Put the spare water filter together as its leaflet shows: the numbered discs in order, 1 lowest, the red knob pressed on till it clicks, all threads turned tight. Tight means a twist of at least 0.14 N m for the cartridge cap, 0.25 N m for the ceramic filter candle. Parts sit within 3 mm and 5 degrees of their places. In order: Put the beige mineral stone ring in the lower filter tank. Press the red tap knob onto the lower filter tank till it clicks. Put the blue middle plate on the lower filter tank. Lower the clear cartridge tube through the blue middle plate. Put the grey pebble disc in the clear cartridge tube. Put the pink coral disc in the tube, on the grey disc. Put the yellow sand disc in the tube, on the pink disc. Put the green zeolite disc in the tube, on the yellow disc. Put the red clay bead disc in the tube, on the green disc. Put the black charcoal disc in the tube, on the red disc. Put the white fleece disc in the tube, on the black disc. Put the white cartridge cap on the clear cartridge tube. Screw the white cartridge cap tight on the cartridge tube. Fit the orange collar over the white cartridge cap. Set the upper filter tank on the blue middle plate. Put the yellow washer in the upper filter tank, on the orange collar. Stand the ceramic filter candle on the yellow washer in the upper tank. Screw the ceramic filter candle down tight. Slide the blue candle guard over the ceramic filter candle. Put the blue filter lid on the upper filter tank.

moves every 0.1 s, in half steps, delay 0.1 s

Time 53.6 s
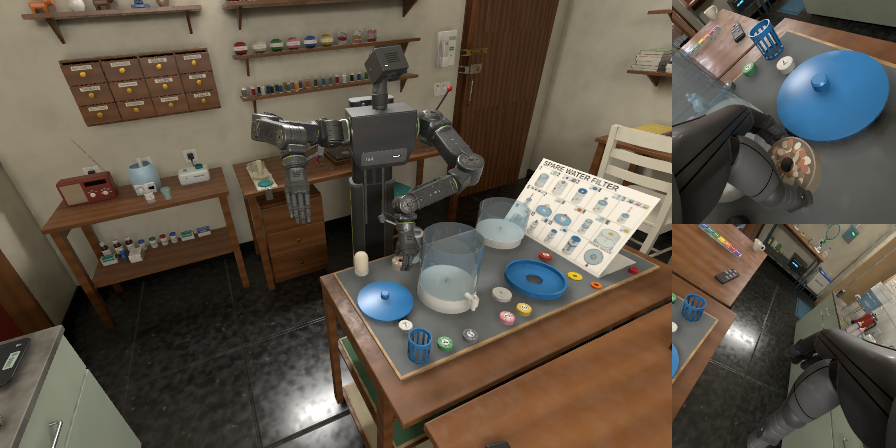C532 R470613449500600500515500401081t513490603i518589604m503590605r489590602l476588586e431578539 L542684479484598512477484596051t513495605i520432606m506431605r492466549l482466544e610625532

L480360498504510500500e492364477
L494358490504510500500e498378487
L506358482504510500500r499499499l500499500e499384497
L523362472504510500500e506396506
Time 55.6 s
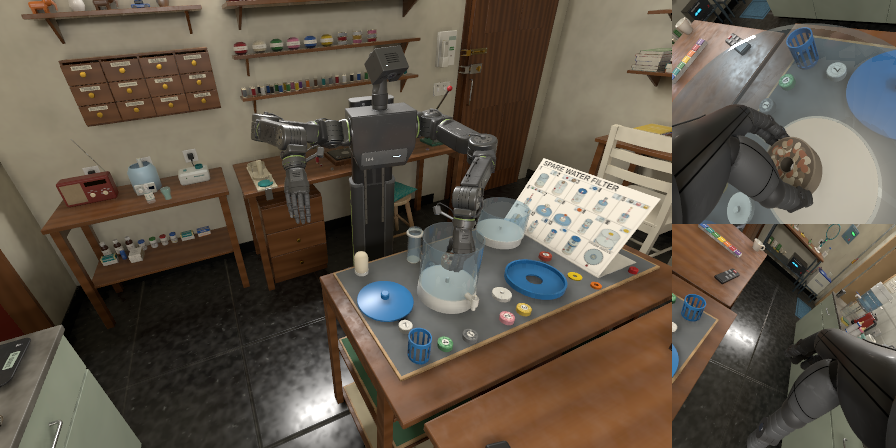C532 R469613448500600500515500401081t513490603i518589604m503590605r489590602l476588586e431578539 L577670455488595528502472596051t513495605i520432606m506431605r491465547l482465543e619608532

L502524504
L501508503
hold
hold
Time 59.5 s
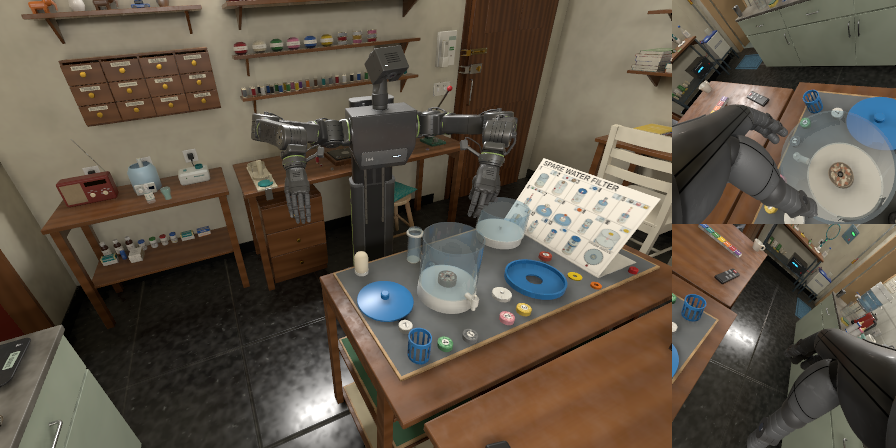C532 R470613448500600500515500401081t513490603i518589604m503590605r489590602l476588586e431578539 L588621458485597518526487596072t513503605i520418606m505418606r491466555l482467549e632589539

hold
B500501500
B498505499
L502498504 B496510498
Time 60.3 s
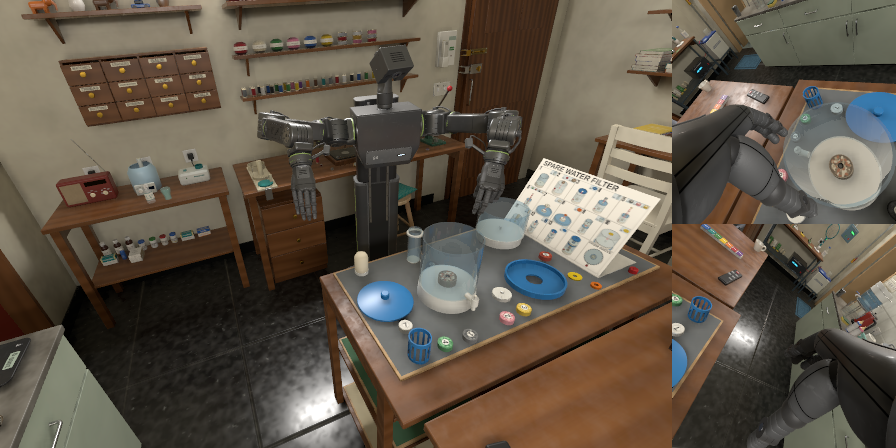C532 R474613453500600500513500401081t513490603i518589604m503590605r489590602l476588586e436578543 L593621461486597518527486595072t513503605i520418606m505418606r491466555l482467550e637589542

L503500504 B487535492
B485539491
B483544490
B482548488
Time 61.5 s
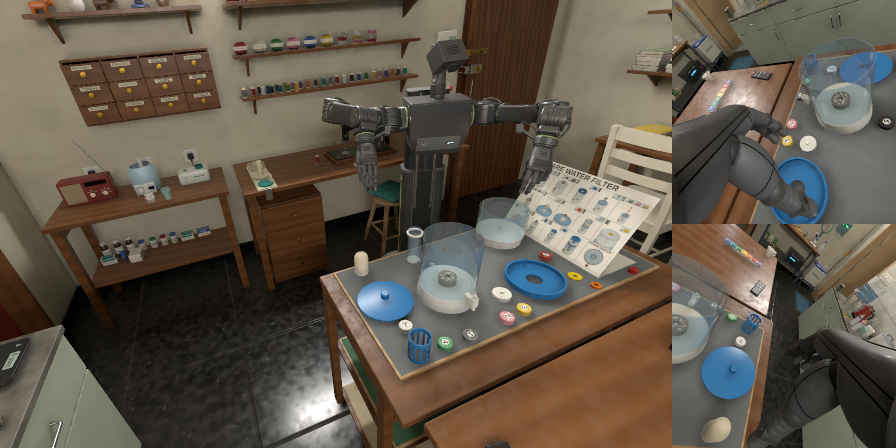C532 R522613493500600500503500400081t513490603i518589604m503590605r489590602l476588586e491578585 L640621488488597519537486592072t513503605i520418606m505418606r491466555l482467550e691589562

B475569484
B474569484
B474569484
B475568484
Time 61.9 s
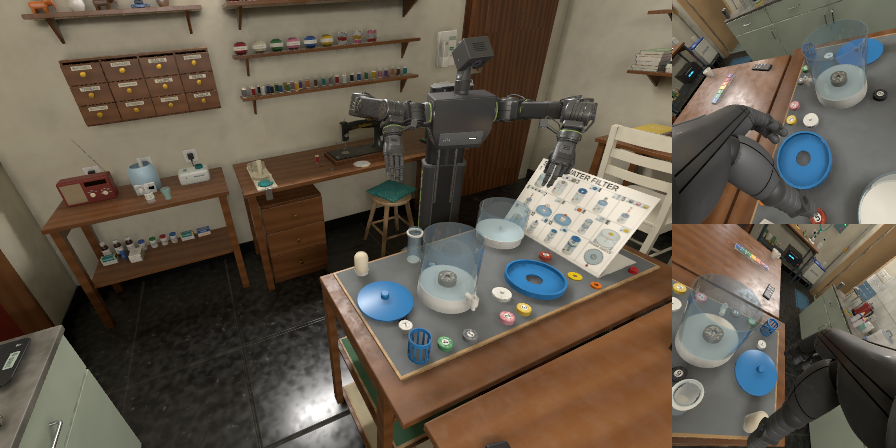C532 R545613509500600500498500400081t513490603i518589604m503590605r489590602l476588586e519578602 L662621498489597520542486590072t513503605i520418606m505418606r491466555l482467550e717589570

B475567484
B475566484
B476565485
B477563485
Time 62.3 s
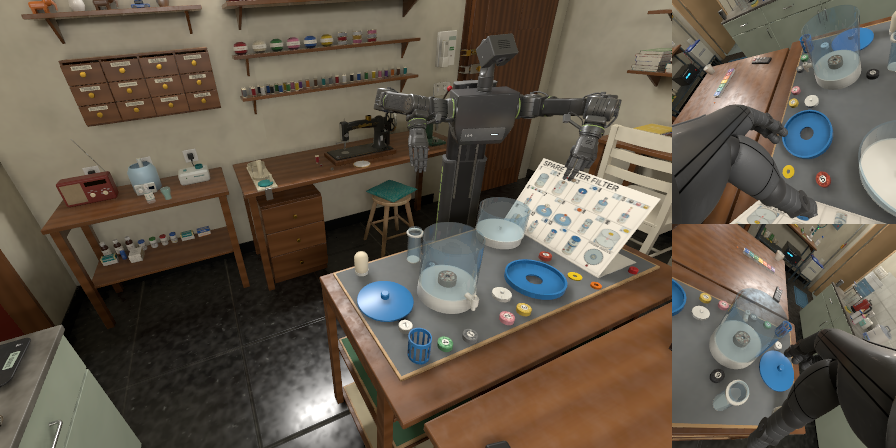C532 R567613523500600500493500400081t513490603i518589604m503590605r489590602l476588586e546578618 L684621507490597521546486588072t513503605i520418606m505418606r491466555l482467550e742589576

B478561486
B479558487
B480554487
B481551488
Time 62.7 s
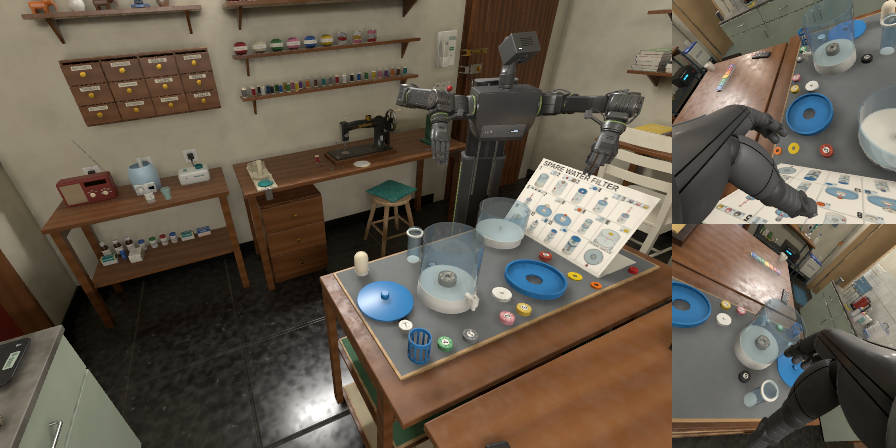C532 R588613535500600500489500401081t513490603i518589604m503590605r489590602l476588586e571578631 L705621513490597521550486586072t513503605i520418606m505418606r491466555l482467550e766589580

B482547489
B483543490
B485539491
B487535492
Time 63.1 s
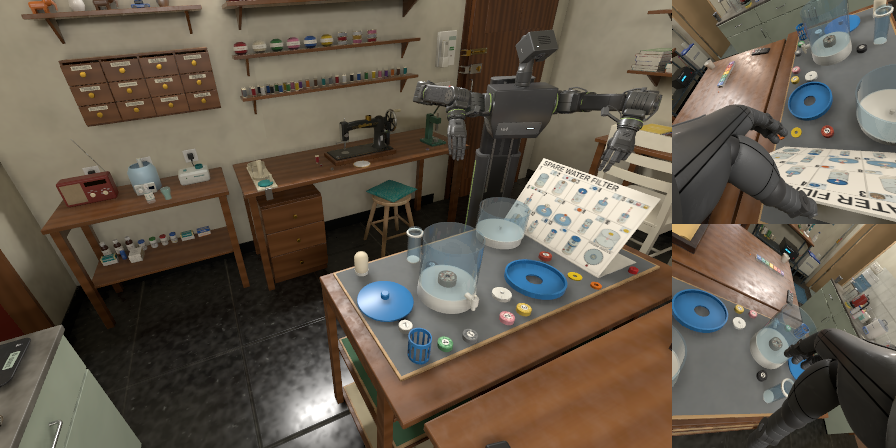C532 R605613544500600500485500401081t513490603i518589604m503590605r489590602l476588586e592578640 L720621518491597521553486584072t513503605i520418606m505418606r491466555l482467550e784589583

B489530493
B491525494
B493520495
B494514496
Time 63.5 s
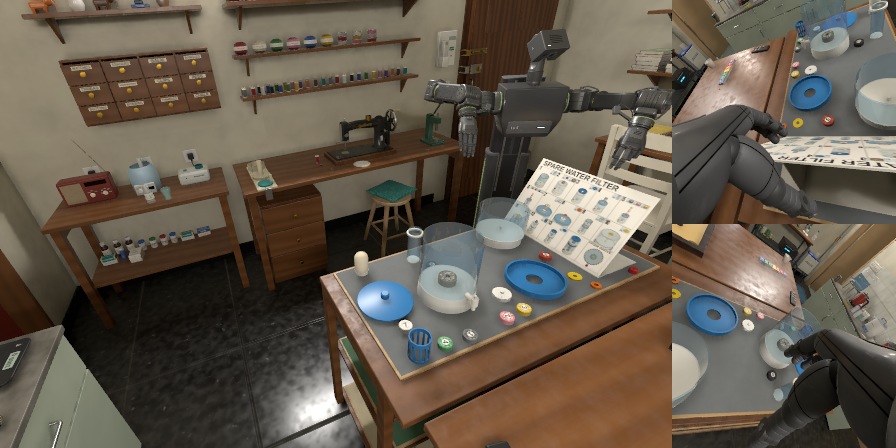C532 R615613548500600500483500401081t513490603i518589604m503590605r489590602l476588586e605578646 L730621521491597522554486583072t513503605i520418606m505418606r491466555l482467550e796589584

B496509498
B498504499
hold
hold
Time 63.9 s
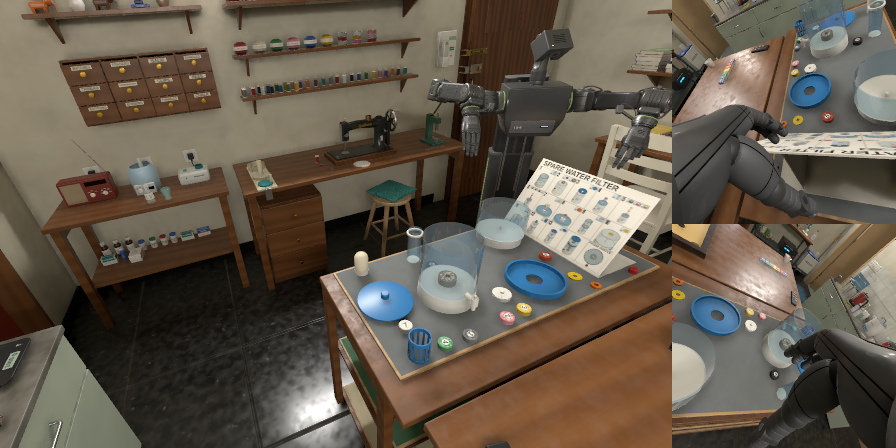C532 R618613550500600500483500402081t513490603i518589604m503590605r489590602l476588586e610578648 L733621522492597522555487582072t513503605i520418606m505418606r491466555l482467550e800589585

hold
hold
hold
B500503498
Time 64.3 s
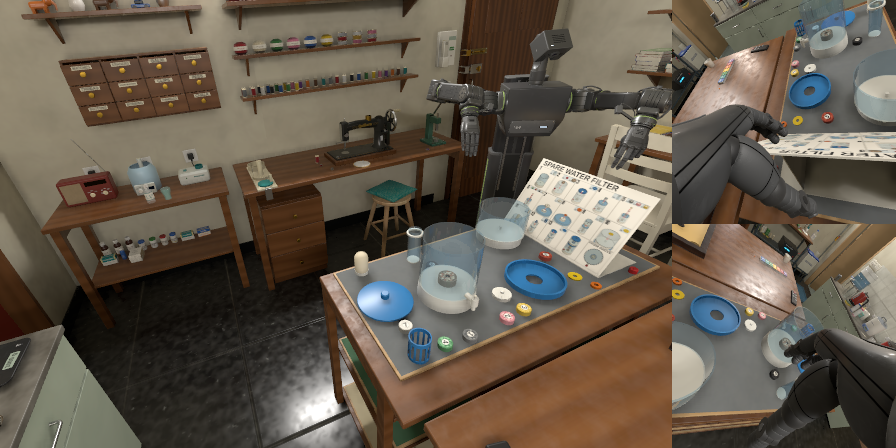C532 R617613550500600500483500402081t513490603i518589604m503590605r489590602l476588586e609578648 L732621522492597522555486582072t513503605i520418606m505418606r491466555l482467550e800589585

B501513492
B502528483
B504542474
B504550469
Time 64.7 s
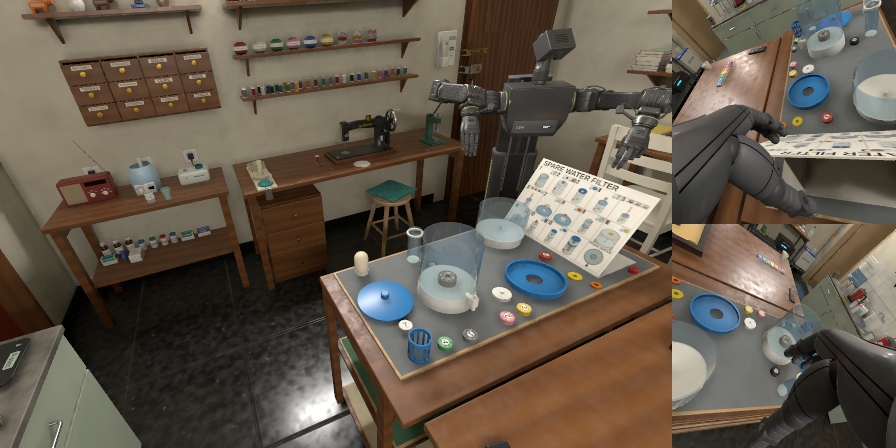C532 R619614553501600499479500402081t513490603i518589604m503590605r489590602l476588586e614578649 L733621520493597522558486580072t513503605i520418606m505418606r491466555l482467550e803589582

B504550470
B504543474
B503530482
B501514491
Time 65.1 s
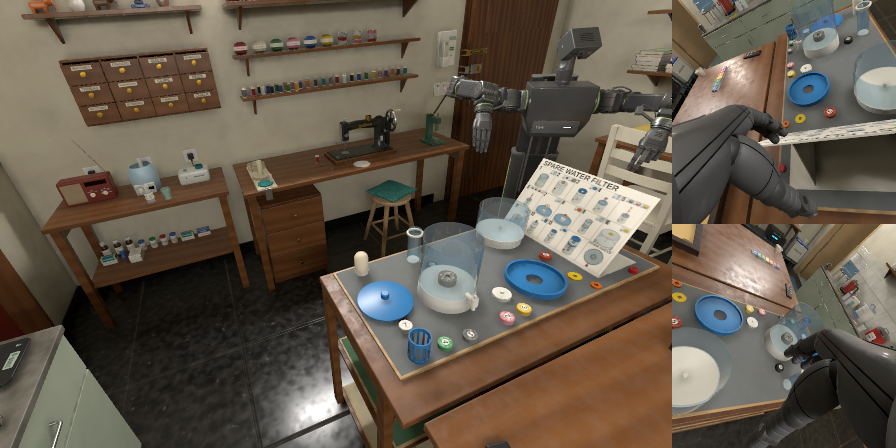C532 R631612556499600500471500404081t513490603i518589604m503590605r489590602l476588586e631578654 L741621514494597523565487575072t513503605i520418606m505418606r491466555l482467550e814589570

B502507494
B505513489
B509525480
B514537472
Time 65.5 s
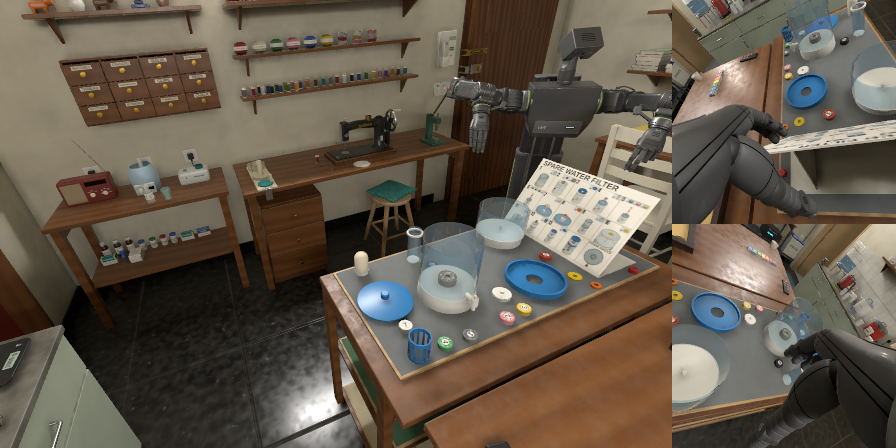C532 R628614559501600499468499405081t513490603i518589604m503590605r489590602l476588586e636578655 L738620513496597522567486573072t513503605i520418606m505418606r491466555l482467550e816589565

B518547465
B520553460
B522557456
B523559454
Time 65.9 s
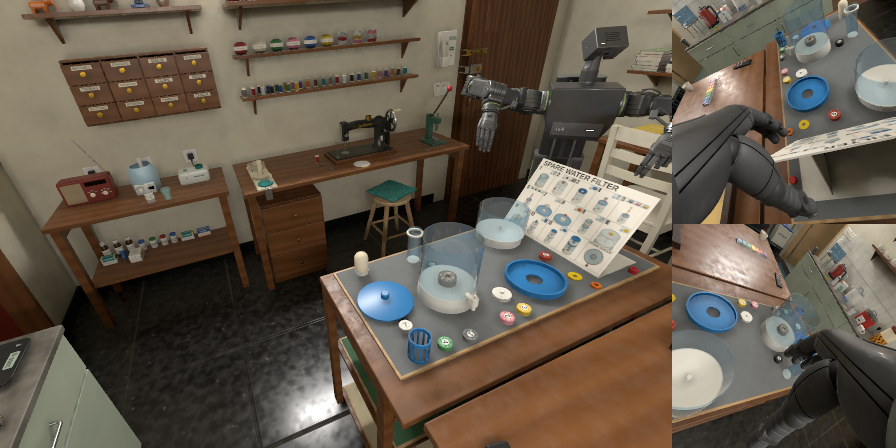C532 R636613558500600500458500409081t513490603i518589604m503590605r489590602l476588586e651578654 L740621500497597523574486565072t513503605i520418606m505418606r491466555l482467550e821589547

B523559454
B522557456
B520553459
B517546465
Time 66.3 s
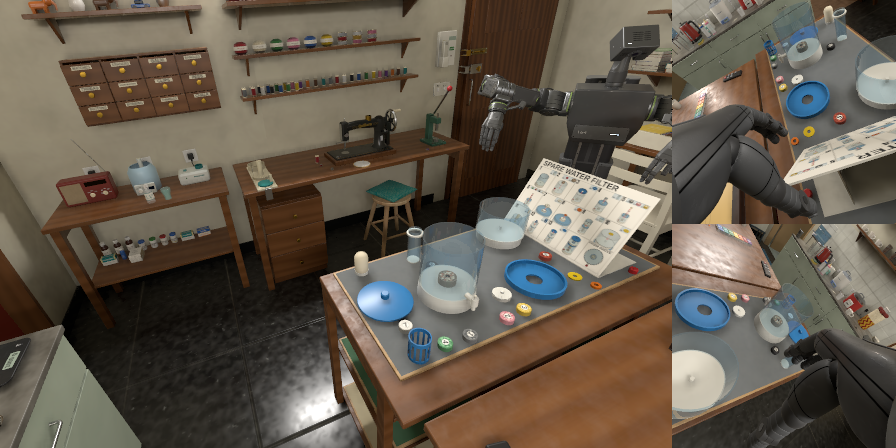C532 R641613559500600500446500416081t513490603i518589604m503590605r489590602l476588586e670578652 L736621488501597523583486554072t513503605i520418606m505418606r491466555l482467550e823589522

B514537471
B510527479
B506516487
hold
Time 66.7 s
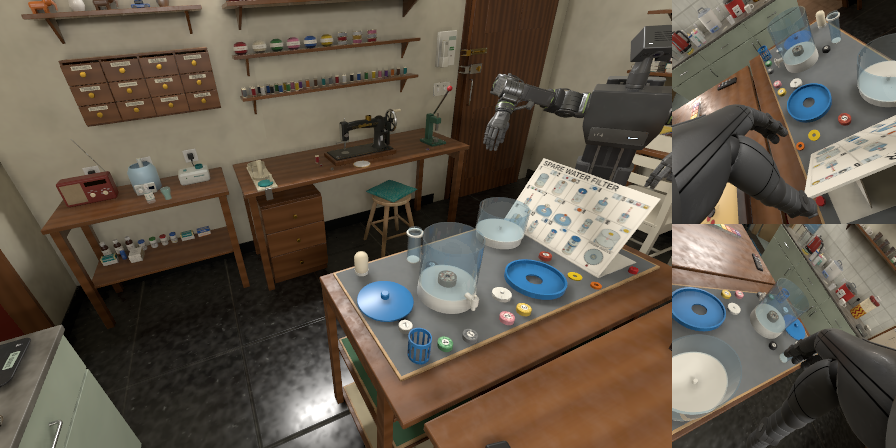C532 R645613558500600500439500421081t513490603i518589604m503590605r489590602l476588586e682578650 L734621480502597523587486548072t513503605i520418606m505418606r491466555l482467550e823589506

hold
hold
hold
hold
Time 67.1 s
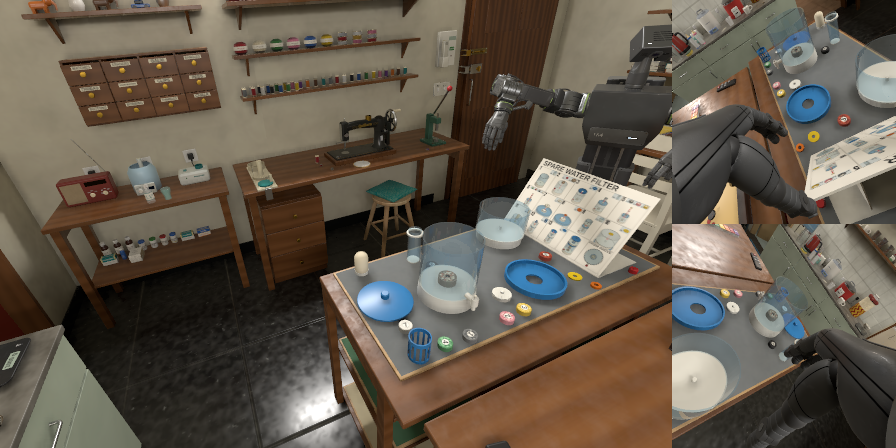C532 R644613560500600499439499421081t513490603i518589604m503590605r489590602l476588586e683578649 L733621481503597523587486547072t513503605i520418606m505418606r491466555l482467550e823589504

L519512488
L535524477499502502500t500495500i500506500m500506500
L556546463497504503500t500489500i500511500m500511500
L571568448495504506500i500511500m500511500
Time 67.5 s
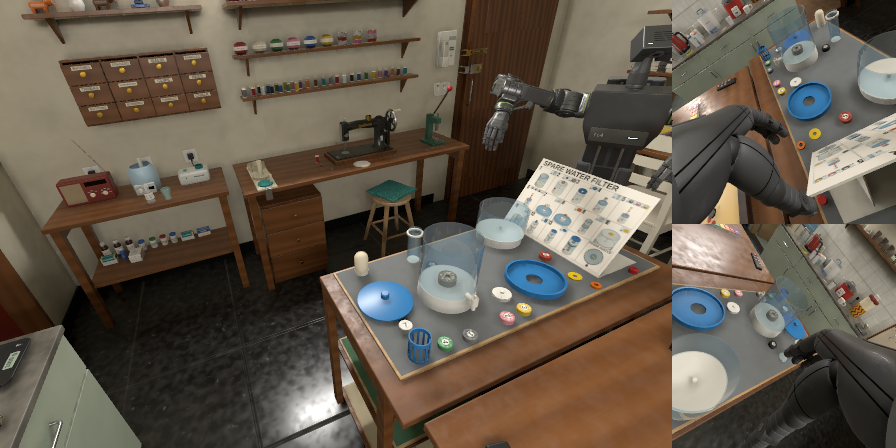C532 R644613559500600500439500421081t513490603i518589604m503590605r489590602l476588586e683578649 L736623478502597523587487547066t513500605i520422606m505421606r491466555l482467550e824590504

L575590443495504506500t500491500i500509500
L571606442495504506500t500498500i500504500m500505500
L553622453493506504500t500498500i500503500m500504500e541558497
L534632467493506504500t500498500e523560500
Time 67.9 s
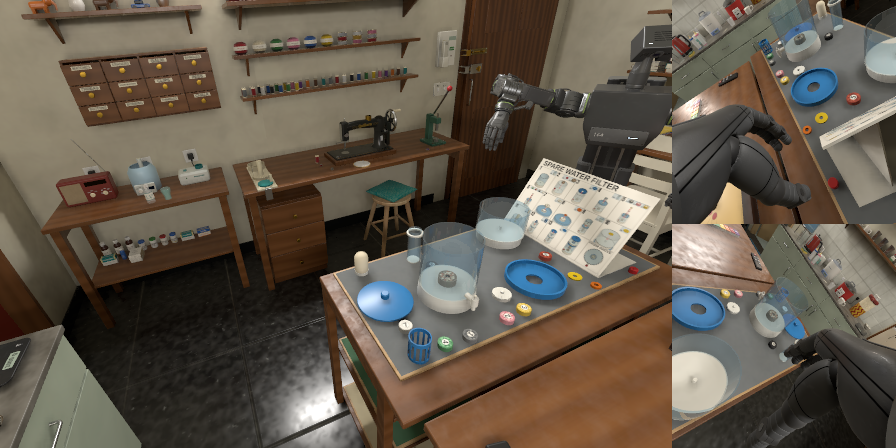C532 R645613559500600500439500421081t513490603i518589604m503590605r489590602l476588586e683578649 L746638469500598520589491545047t513491605i520432606m505431606r491466555l482467550e834598502

L510640485493506504500e501562502
L494642500493506506500t500500499i500501500e487566504
L481644512t500494499i500504499m500503499r500500499l500500499
L474642518493504506500t500499500i500500499m500500499r500501500l500500501
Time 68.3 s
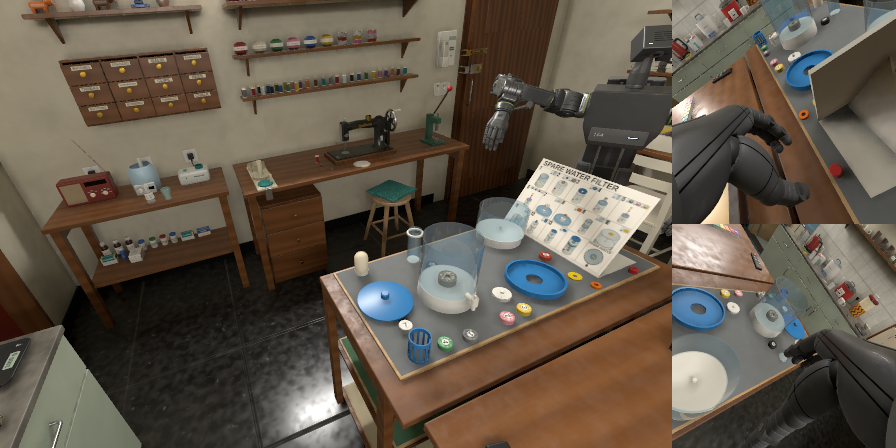C532 R645613559500600500439500421081t513490603i518589604m503590605r489590602l476588586e683578649 L748660466498599517591494542043t513489605i520434606m505434606r491466555l482467550e836607502

L473640522493504506500i500499500m500499500l500500501
L477634521493506506500l500500501
L484612517495504506500
L493586510
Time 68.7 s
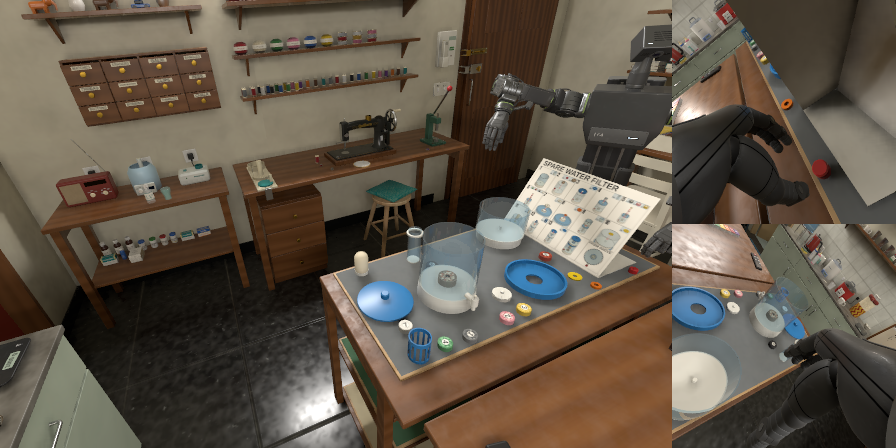C532 R644613559500600500439500421081t513490603i518589604m503590605r489590602l476588586e683578649 L743682469496599514592498540042t513488605i520433605m505433605r491467556l482467550e832619504

L498552507
L501526504
L501508502
hold
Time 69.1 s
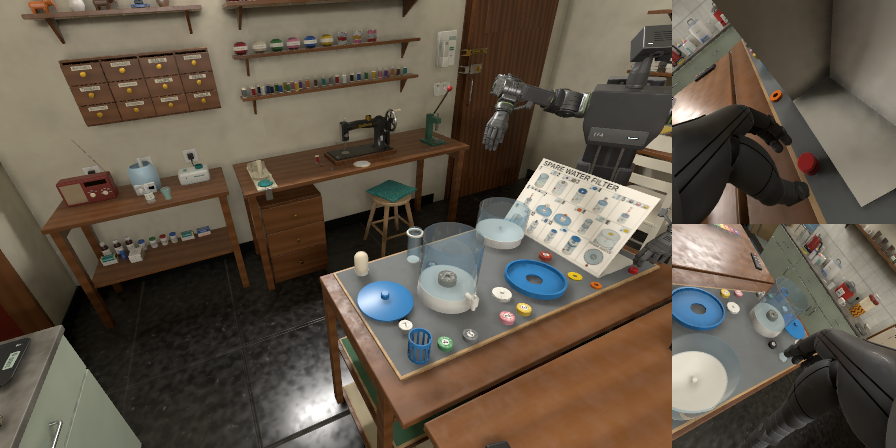C532 R645613559500600500439500421081t513490603i518589604m503590605r489590602l476588586e683578649 L742691470495599513592500539043t513488605i520433605m505433605r491467556l482467550e829625506

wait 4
L501498504
hold
hold
hold
